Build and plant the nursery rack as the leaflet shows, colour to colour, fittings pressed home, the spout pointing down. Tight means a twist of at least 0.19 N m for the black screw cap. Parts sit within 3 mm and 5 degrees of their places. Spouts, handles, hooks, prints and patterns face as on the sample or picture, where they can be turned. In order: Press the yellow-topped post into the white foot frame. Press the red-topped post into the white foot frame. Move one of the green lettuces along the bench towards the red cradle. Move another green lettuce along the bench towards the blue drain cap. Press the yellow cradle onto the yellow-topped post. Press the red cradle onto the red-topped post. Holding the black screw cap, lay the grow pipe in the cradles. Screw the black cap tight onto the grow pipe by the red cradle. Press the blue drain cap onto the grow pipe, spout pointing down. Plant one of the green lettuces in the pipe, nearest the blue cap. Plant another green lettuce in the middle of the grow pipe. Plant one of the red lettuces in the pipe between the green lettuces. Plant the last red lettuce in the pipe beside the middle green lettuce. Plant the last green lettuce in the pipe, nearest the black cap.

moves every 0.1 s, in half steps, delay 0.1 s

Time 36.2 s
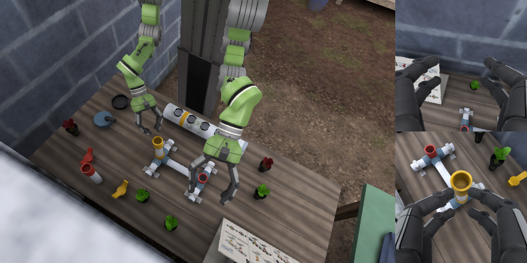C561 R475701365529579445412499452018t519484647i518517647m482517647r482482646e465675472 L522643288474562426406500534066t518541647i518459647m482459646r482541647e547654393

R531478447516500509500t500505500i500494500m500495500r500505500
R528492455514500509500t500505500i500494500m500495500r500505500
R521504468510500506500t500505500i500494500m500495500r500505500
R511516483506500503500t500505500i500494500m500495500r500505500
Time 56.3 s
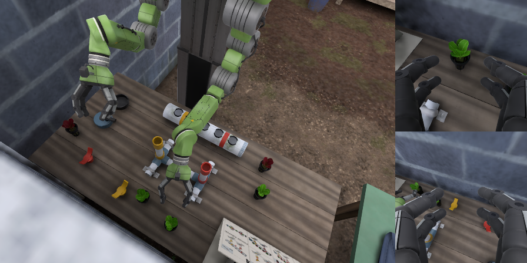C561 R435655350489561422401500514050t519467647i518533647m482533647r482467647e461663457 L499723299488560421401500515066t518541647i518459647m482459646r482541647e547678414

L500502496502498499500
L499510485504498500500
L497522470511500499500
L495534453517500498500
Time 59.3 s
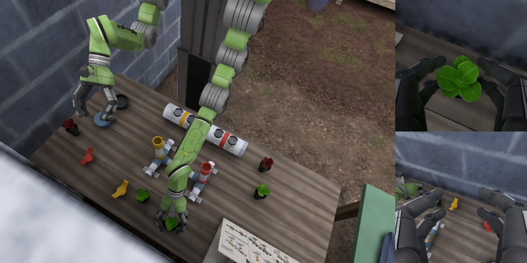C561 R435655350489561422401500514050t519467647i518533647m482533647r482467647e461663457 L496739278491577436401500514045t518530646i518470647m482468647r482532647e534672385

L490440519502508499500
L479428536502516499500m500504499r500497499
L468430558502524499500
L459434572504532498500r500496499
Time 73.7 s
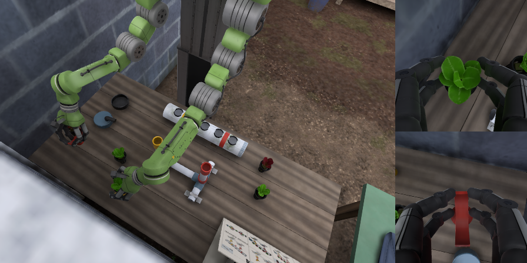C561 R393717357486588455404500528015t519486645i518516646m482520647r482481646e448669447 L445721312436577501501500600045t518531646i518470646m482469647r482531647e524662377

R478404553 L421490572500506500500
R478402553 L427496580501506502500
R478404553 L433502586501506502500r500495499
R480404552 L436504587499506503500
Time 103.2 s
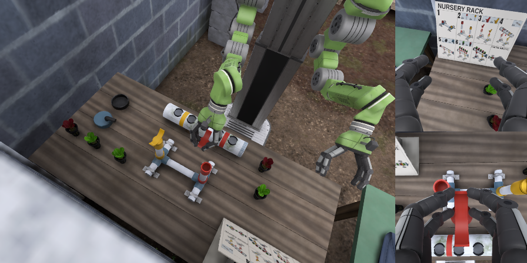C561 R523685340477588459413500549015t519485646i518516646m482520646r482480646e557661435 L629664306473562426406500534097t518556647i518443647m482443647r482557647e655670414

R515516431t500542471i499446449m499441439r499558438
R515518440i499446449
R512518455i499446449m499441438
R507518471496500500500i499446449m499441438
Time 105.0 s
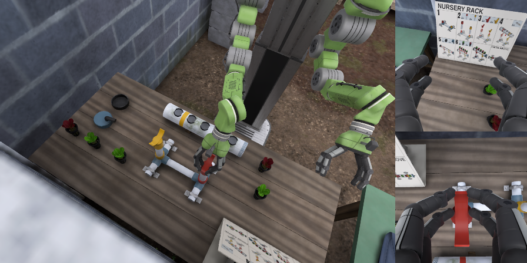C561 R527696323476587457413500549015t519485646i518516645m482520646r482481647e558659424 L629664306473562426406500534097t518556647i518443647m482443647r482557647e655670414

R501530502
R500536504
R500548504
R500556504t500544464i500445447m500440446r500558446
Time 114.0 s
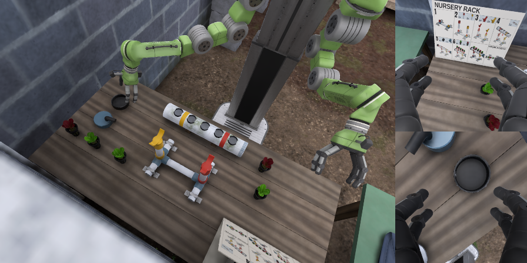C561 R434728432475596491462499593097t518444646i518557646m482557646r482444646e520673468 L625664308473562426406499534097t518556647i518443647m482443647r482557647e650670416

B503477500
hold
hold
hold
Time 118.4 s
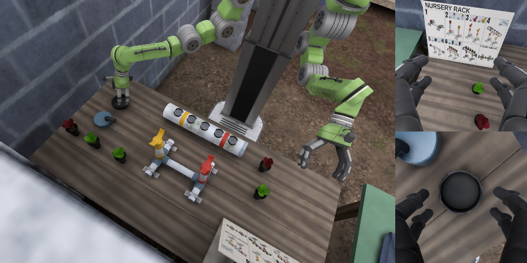C561 R424740435477597491463500593095t518445646i518556646m482555646r482445646e509675471 L615664311473562426406500534097t518556647i518443647m482443647r482557647e641670420

R492542498t500502500i500498500m500498500r500502500
R495530498t500506501i500490501m500490501r500510501
R498520501t500501500i500498500m500498500r500501500
R500508500m500501500r500499500
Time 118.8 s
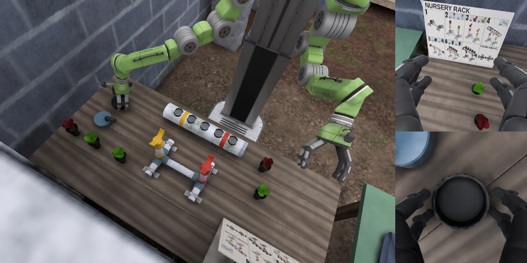C561 R421749434476597491463500593089t518448646i518552647m482552647r482448647e506677470 L615664311473562426406500534097t518556647i518443647m482443647r482557647e641670420

R503500501498500501500
hold
Rt500503500i500497500m500497500r500503500
Rt500506500i500495500m500493500r500509500
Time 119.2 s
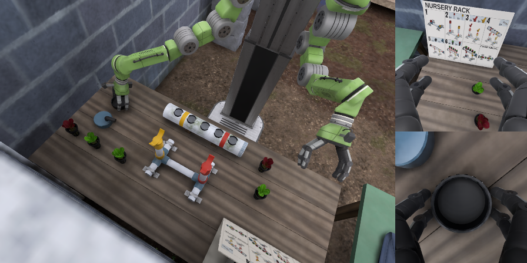C561 R421750434476597490463500593089t518447646i518552647m482552647r482448647e506677470 L615663312473562426406500534097t518556647i518443647m482443647r482557647e641670420

Ri500495500m500495500r500505500
Ri500495500m500495500r500505500
Ri500495500m500499500r500499500
Rt500502500i500499500r500499500
Rt500509500i500484499m500484499r500517499
Rt500532495i500453488m500452488r500549487
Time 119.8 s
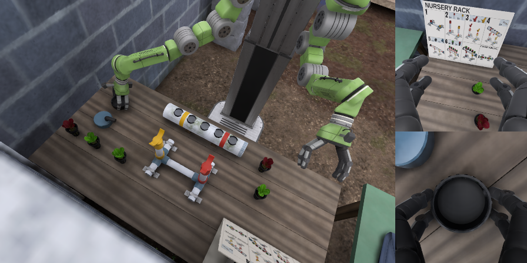C561 R421750434476597490463500593079t518452646i518547646m482549646r482451647e506677470 L615663312473562426406500534097t518556647i518443647m482443647r482557647e641670420

Rt500550483i500432467m500431467r500570466
Rt500553479i500430461m500429462r500572460
Rt500548483i500434467m500434468r500567467
Rt500541488i500440475m500440476r500560475
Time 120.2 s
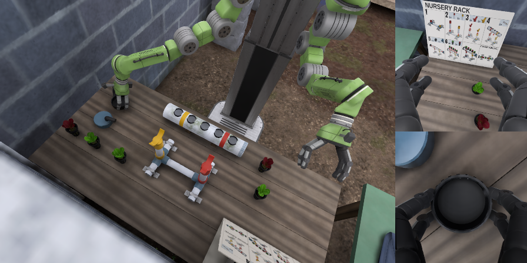C561 R421751434476597490463500593073t519456646i518545646m482546646r482455646e506677470 L615664311473562426406500534097t518556647i518443647m482443647r482557647e641670420

Rt500534492i500448482m500447483r500552482
Rt499527496i500456489m500456489r500544489
Rt499523497i500461492m500461492r500539492
Rt499521497i500464493m500464493r500536493
Rt500522497i500463492m500463493r500537492
R501500502t500524496i500461491m500461492r500540491
Rt500525496i500460490m500460491r500541490
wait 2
R501488502 L497502506501504502500
R503472501i501461491r501540491 L490508510502510504500e503508501
R514448492496498497500i501461491m501461491r501540491 L481516519504518507500e504518498
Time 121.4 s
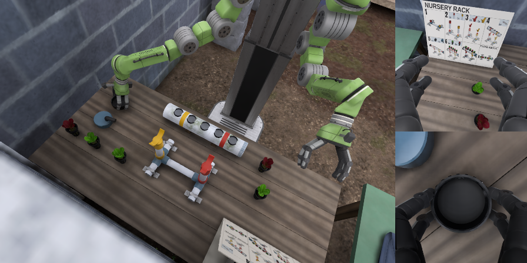C561 R421750434476597491463500593074t519455646i518545646m482546646r482454646e506677470 L615664312472562426406499535097t518556647i518443647m482443647r482557647e641670420

R533436482493498490500 L473522526505526509500e505526497
R558436469489496483500 L467528531506532511500e505528497
R578446458485494476500e511488499 L462532534506536515500e506520503
R585454452481492474500 L460532535506538515500
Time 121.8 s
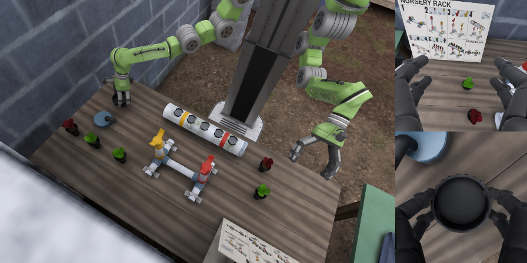C561 R427739430482597486462507592074t519455646i518545646m482546646r482454646e510674470 L608668317457562434414493550098t518557647i518443647m482443647r482557647e642675420

R587458451479492473500t499524496i501461491m501461492r501540491 L460534535506538515500
R588460453479492473500 L458534536504538516500
R590462452479492470500 L460532535504536516500
R591464449479492470500 L460532535504536516500
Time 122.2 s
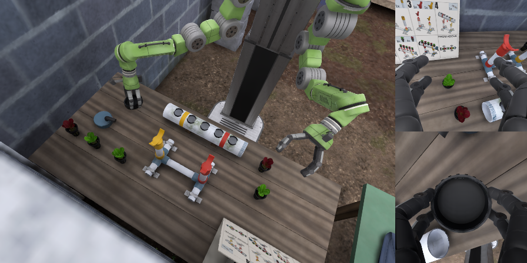C561 R445730420500596472460526588074t519455646i518545646m482546646r482454646e515672471 L599675325435558451431483571098t518557647i518443647m482443647r482557647e643678422

R591466449478492471500i501461491m501461492r501541491 L458534536504536516500
R591468449476492472500i501461491m501461492r501541491 L458534536503536519500
R592470448475492470500i501460491m501460492r501541491 L457534534501536520500
R592472448475492470500i501460491m501460492r501541491 L457534534501536520500
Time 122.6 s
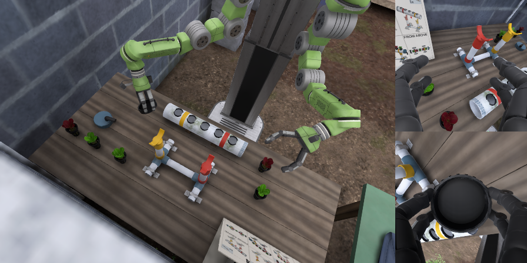C561 R464723409520588458463547580074t519455646i518545646m482546646r482454646e520669472 L589682332419550472454474585098t518557647i518443647m482443647r482557647e644680421

R592476448475492470500t499525496i501460490m501460491r501541490 L457532534501534520500
R592476448475490470500i501460490m501460491r501541490 L457534534501534520500
R593478450475490470500i501460490m501460491r501541490 L457534534501534520500
R593478450473492471500i501460490m501460491r501541490 L455534535500534521500
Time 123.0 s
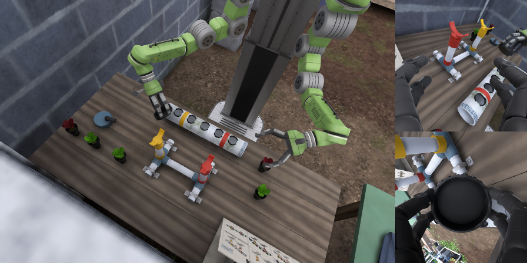C561 R484718398539574446470566569074t518455646i518545646m482546646r482454646e525669472 L579689340408538494481469593098t518557647i518443647m482443647r482557647e643682419

R593480450473492471500i501460490m501460491r501541490 L455534535501534522500
R593480450473490471500i501460490m502460491r501541490 L457534534501532522500
R594482452475490470500i502460490m502460491r502541490e522522495 L457532534501532522500e491502482
R596482451475492470500i502460490m502460491r502541490e512516496 L455534535501532522500e478510464
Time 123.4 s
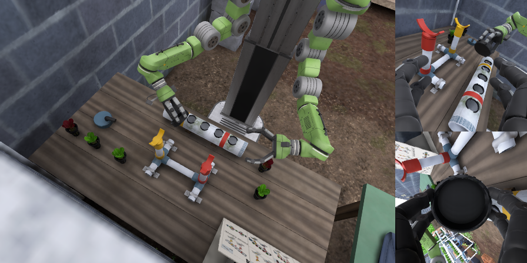C561 R503713387555554437480582554074t518455646i518545646m482546646r482454646e530670472 L570696348404524517509468594098t518557647i518443647m482443647r482557647e640684413

R594482452475492470500i502460490m502460491r502541490e511502494 L455534535502532524500e475510457
R594482452475492470500i502460490m502460491r502541490e509494491 L456532533501530522500e472502456
R594482452475494470500i502460490m502460491r502541490 L461528530500524521500
R590486456476494472500i502460491m502460491r502541491 L473520521500518516500
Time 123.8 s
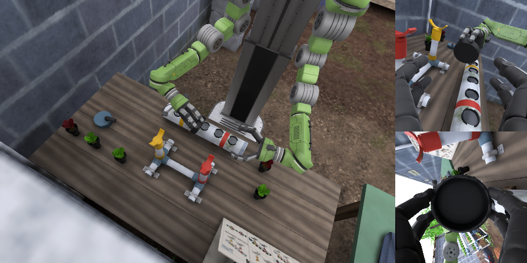C561 R523709376568531434495592538074t518455646i518545646m482546646r482454646e535672470 L560703355408507539535471589098t518557647i518443647m482443647r482557647e635685405

R579488462480494475500i502460491m502460491r502541491 L483510516500510509500
R558490473485496481500i502460490m502460491r502541490 L493502508500504504500
R537492485490498490500i502460490m502460491r502541490
R518496495495498496500i502460490m502460491r502541490
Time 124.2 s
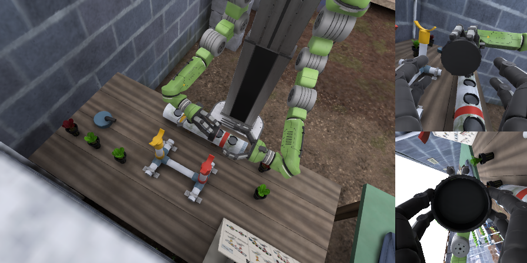C561 R538706368574511434509596526074t518455646i518545646m482546646r482454646e538675467 L556706358412500547545474585098t518557647i518443647m482443647r482557647e632685401

Ri502460490m502460491r502541490
R501498502499500498500i502460490m502460491r502541490
Ri502460490m502460491r502541490
R501500502i502460490m502460491r502541490
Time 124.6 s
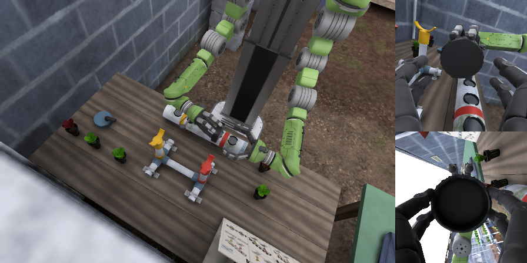C561 R541705367575506434512597523074t518455646i518545646m482546646r482454646e538675466 L556706358412500547545474585098t518557647i518443647m482443647r482557647e632685401

Ri502460491m502460491r502541491
Ri502460491m502460491r502541491
Ri502460490m502460491r502541490 L500500504
Ri502460490m502460491r502541490 L497500504
Ri502460490m502460491r502541490
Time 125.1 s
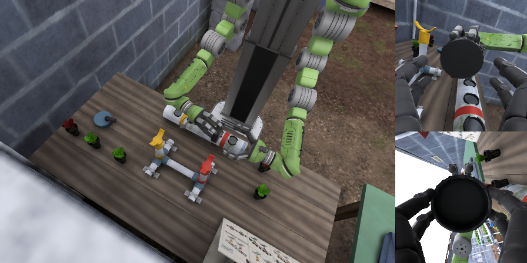C561 R541705367575506434513597523074t518455646i518545646m482546646r482454646e538675466 L556706358412500547545474585098t518557647i518443647m482443647r482557647e632685401

Ri502460490m502460491r502541490
Ri502460490m502460491r502541490
Ri502460490m502460491r502541490 L502498504
Ri502460491m502460491r502541491 L497498506
Ri502460491m502460491r502541491 L488498511499502498500
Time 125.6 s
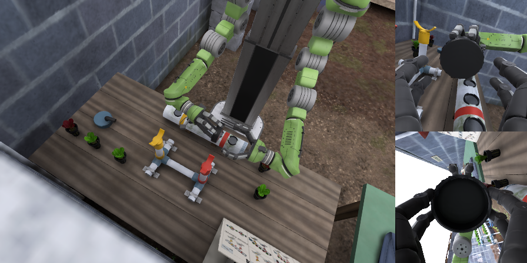C561 R541705367575506434513597523074t518455646i518545646m482546646r482454646e538675466 L555706359412500547545474585098t518557647i518443647m482443647r482557647e632685401

Ri502460490m502460491r502541490 L476498515
Ri502460490m502460491r502541490 L466498521
Ri502460490m502460491r502541490 L462498523t500497500i500504500m500504500r500496500
Ri502460490m502460491r502541490 L466498521t500492500i500509501m500509501r500491501
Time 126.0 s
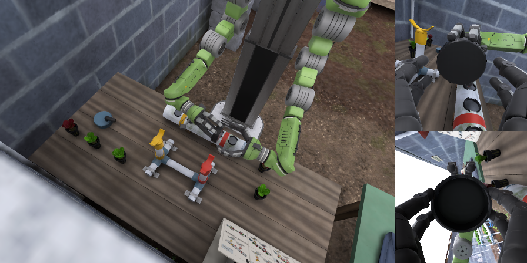C561 R541705367575506434513597523074t518455646i518545646m482546646r482454646e538675466 L550706362412501548546474585097t518556647i518443647m482443647r482557647e630686402

Ri502460490m502460491r502541490 L473498517t500497500i500501500m500501500r500499500
Ri502460490m502460491r502541490 L479498516t500498500i500504500m500504500r500496500
Ri502460491m502460491r502541491 L488498511t500490500i500517499m500517499r500483499
Ri502460491m502460491r502541491 L494498506t500501500i500502500m500502500r500497500
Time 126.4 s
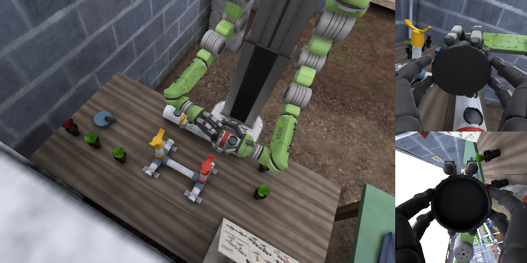C561 R541705367575506434513597523074t518455646i518545646m482546646r482454646e538675466 L544706365412501548546474585086t518551647i518449647m482449647r482551647e628686404

Ri502460490m502460491r502541490 L499498503i500495500m500495500r500505500
Ri502460490m502460491r502541490 Lt500506499i500493499m500492499r500507499
Ri502460490m502460491r502541490 Lt500492500i500514499m500514499r500486499
Ri502460490m502460491r502541490 Lt500480499i500530497m500531497r500470497
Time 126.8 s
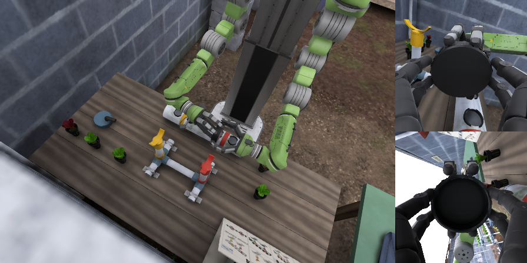C561 R541705367575506434513597523074t518455646i518545646m482546646r482454646e538675466 L544706365412501548546474585089t518553647i518448647m482448647r482552647e628686405

Ri502460490m502460491r502541490 Lt500496500i500500499m500500499r500499500
Ri502460490m502460491r502541490 Lt500496500i500508500m500507500r500491500
Ri502460491m502460491r502541491 Lt500486499i500522498m500522498r500477498
Ri502460491m502460491r502541491 Lt500476497i500536493m500536493r500464493
Ri502460490m502460491r502541490 Lt500475496i500538492m500537492r500462492
Ri502460490m502460491r502541490 Li500537492
Ri502460490m502460491r502541490
Ri502460490m502460491r502541490
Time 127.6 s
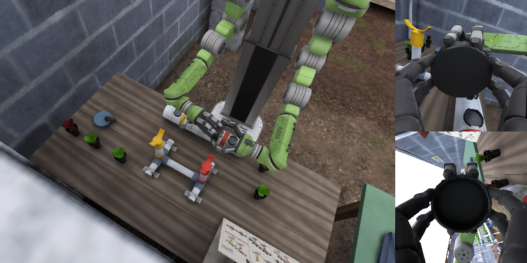C561 R541705367575506434513597523076t519454646i518546647m482547647r482453647e538675466 L544706365412501548546474585075t519546646i518455647m482455647r482545646e628687405

Ri502460490m503460491r502541490
Rt500513499i501479498m501479498r501522498
Rt500501500i500500501m500500501r500500501
Rt500499500i500501500m500501500r500499500
Rt500499500i500501500m500501500r500499500
Rt500498500i500501500m500501500r500499500
Rt500498500i500502500m500502500r500498500
Rt500494500i500505500m500505500r500495500
Rt500496500
Ri500502500m500502500r500498500
hold
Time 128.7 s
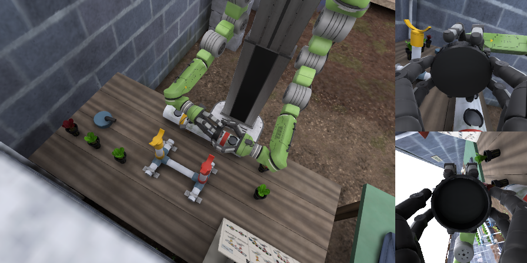C561 R541705367575506434513597523088t519448646i518552647m482552647r482448647e538675466 L544706365412501548546474585075t519546646i518455647m482455647r482545646e628686405

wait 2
R489498508t500495501i500505500m500504500r500495500e496506500 L508498498
R475498516 L515498494
R454498529498498505500t500497500 L519498492
R443498537497496511500 L520494494
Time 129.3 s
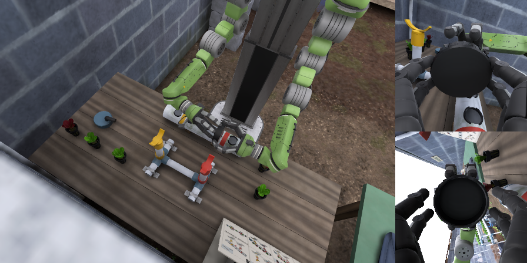C561 R538706368575506434513597523096t519444647i518555647m482555647r482444647e537676467 L545706364412501548546474585075t519546646i518455647m482455647r482545646e628687404

R461502532496490522500t500499500i500502500m500502500r500499500 L521482500
R489504522495486530500 L521464509
R506504515494482535500t500499500 L526438523
R510504515492480536500 L532416530
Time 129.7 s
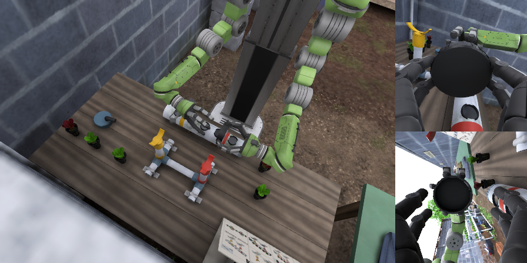C561 R530706374577515438498598520099t519442647i518558647m482557647r482443647e534675467 L549702364412501547546474585075t519546646i518455647m482455647r482545646e630687406

R509502516492480536500 L535402536
R508504514491482534500 L536398537
R508504514491482534500 L536396537
R508506514491480534500 L535396536
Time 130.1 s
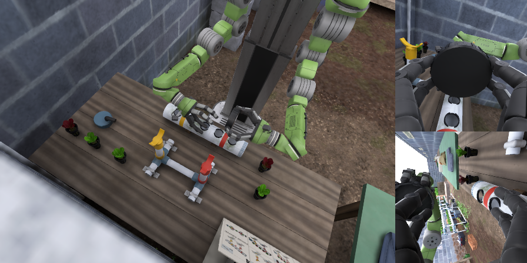C561 R532708377579532448471595513100t519442647i518558647m482558647r482443647e534673466 L556683371412501547545474585075t519546646i518455647m482455647r482545646e635685415

R507506517491480534500 L535396536
R507504517491480534500 L536396537
R508504519491482534500 L536398537e511470517
R509504518491482534500 L534398538e508472511
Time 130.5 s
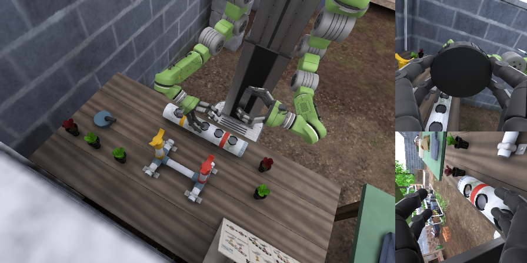C561 R533710380577546455450586502100t519442647i518558647m482558647r482443647e536672466 L562665377412501547545474585075t519546646i518455647m482455647r482545646e638681420

R508504519491482534500 L536398537e507484501
R508506519493482533500 L536400537
R507504517494482535500 L532404535
R507504517492482536500 L528414531
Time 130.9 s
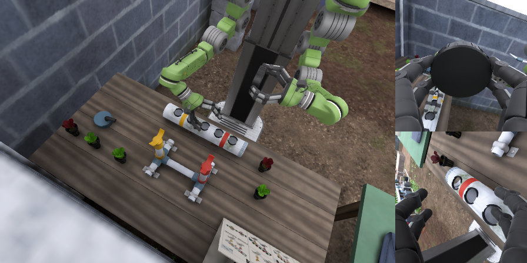C561 R534712384568563462429569488100t519442647i518558647m482558647r482443647e540672469 L570641385412501547545474585075t519546646i518455647m482455647r482545646e640677422

R508506519492482536500 L521438523i501537492m501537492r501463492
R508504519493482533500 L516460517i501537492m501537492r501463492
R508506519493482533500 L507482510i501537492m501537492r501463492
R508506519494482535500 L502494504i501537492m501537492r501463492
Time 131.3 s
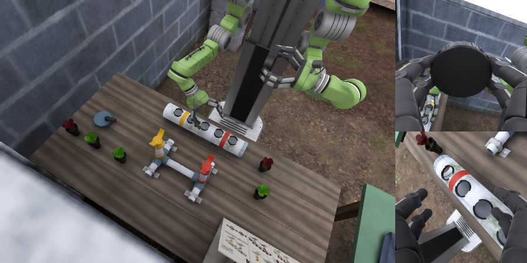C561 R535713388554577466416548474100t519442647i518558647m482558647r482443647e545673473 L575627390412501547545474585075t519546646i518455647m482455647r482545646e640673421

R509506518494482535500 Li501537492m501537492r501463492
R509506518494482535500 Li501537492m501537492r501463492
R508506519493482533500 Li501537492m501537492r501463492
R507506517493480533500 Li501537492m501537492r501463492
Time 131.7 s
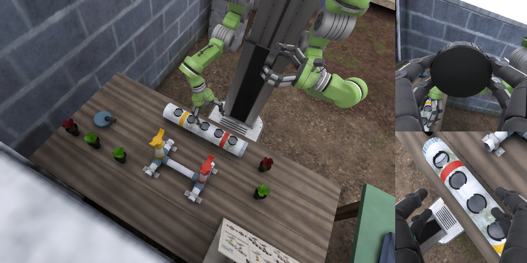C561 R536715391537587468411524461100t519442647i518558647m482558647r482443647e550675478 L575627390412501548546474585075t519546646i518455647m482455647r482545646e640673421

R507506517493480533500 Li502537492m502537492r502463492
R509506516491480534500 Li502537492m502537492r502463492
R509508516491480534500 Li502537492m502537492r502463492
R507508517493480533500 Li502537492m502537492r502463492
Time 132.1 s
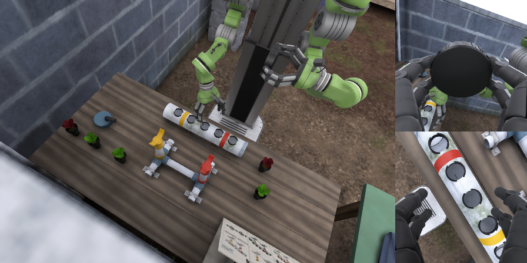C561 R537717394519592467415499448100t519442647i518558647m482558647r482443647e554679484 L575627390412500548546474585075t519546646i518455647m482455647r482545646e640673421

R507508517493480533500 Li502537492m502537492r502463492
R508506519493480533500 Li502537492m502537492r502463492
R508506519493480533500 Li502537492m502537492r502463492
R507508517493482533500 Lt499476497i502537492m502537492r502463492
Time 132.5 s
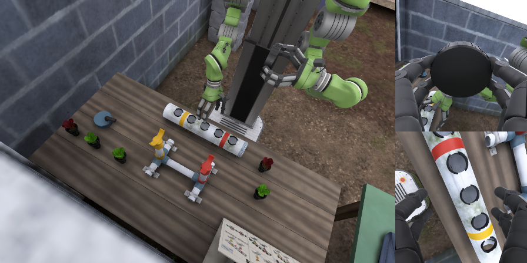C561 R538718397502593463426476437100t519442647i518558647m482558647r482443647e557683491 L575627390412500548546474585075t519546646i518455647m482455647r482545646e640673421

R509508516491482534500 Li502537492m502537492r502463492
R509508516493482533500 Li502537492m502537492r502463492
R507508517495482532500 Li502537492m502537492r502463492
R506508515495484530500 Li502537492m502537492r502463492
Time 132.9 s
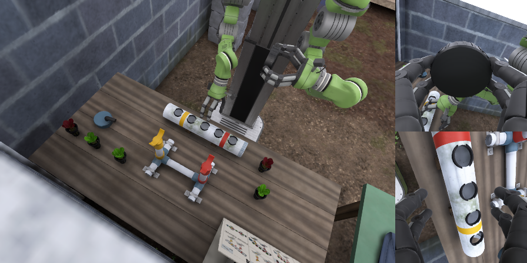C561 R539720400487590458441459431100t519442647i518558647m482558647r482443647e559687500 L575627390412500548546474585075t519546646i518455647m482455647r482545646e640673421

R505506513496488522500 Li502537492m502537492r502463492
R502502508498494513500 Li502537492m502537492r502463492
R502500504498498505500 Li502537492m502537492r502463492
Li502537492m502537492r502463492
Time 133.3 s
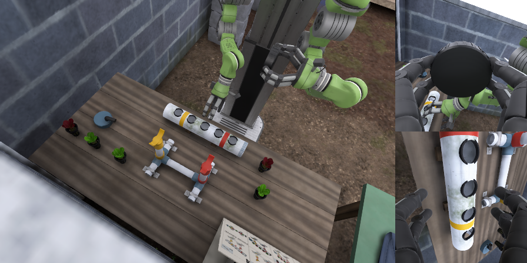C561 R540721402474585453458447427100t519442647i518558647m482558647r482443647e558688506 L575627390412500548546474585075t519546646i518455647m482455647r482545646e640673421

Li502537492m502537492r502463492
Li502537492m502537492r502463492
Li502537492m502537492r502463492
Li502537492m502537492r502463492
R499500503 Li502537492m502537492r502463492
Li502537492m502537492r502463492
Li502537492m502537492r502463492
